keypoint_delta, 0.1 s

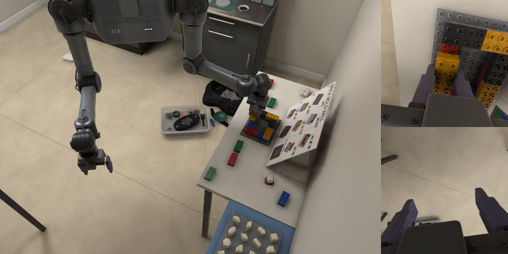R -404 1074 615, 0 100 0, -100 0 -9, 94. L 314 1115 961, -1 100 -1, 87 0 -50, 30. Base. Camera 1193, -1 79 62, 100 1 0

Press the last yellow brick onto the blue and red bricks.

R500500500 L506501506477500516529501486 B500500500
